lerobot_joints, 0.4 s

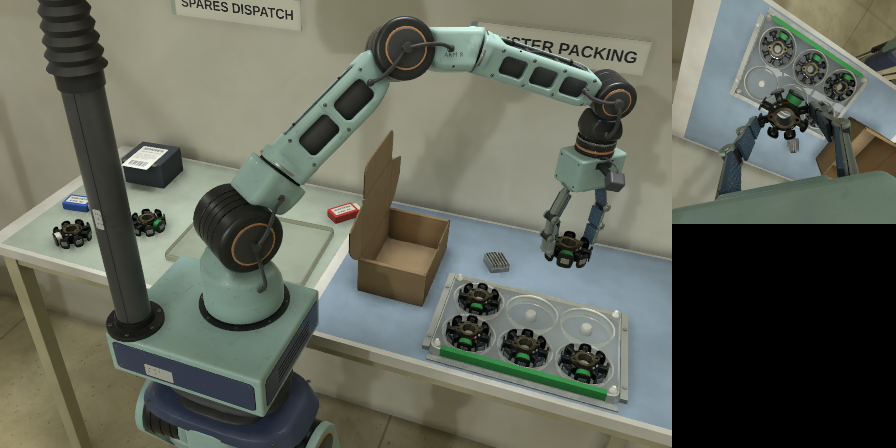R joints 35 46 -33 68 23 73 -111, 384 -488 218, -2 0 -100, -69 72 2, 86. Torso joints 420. Base. Camera -660 -422 897, 77 29 -56, 36 -93 1
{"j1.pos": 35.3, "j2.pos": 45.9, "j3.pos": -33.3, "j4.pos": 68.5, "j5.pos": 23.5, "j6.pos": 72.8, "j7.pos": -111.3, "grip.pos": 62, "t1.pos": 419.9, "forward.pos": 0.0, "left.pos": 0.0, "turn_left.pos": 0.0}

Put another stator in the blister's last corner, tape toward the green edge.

{"j1.pos": 42.9, "j2.pos": 58.6, "j3.pos": -30.3, "j4.pos": 57.3, "j5.pos": 26.7, "j6.pos": 70.2, "j7.pos": -114.2, "grip.pos": 55, "t1.pos": 420.4, "forward.pos": 0.0, "left.pos": 0.2, "turn_left.pos": 0.0}
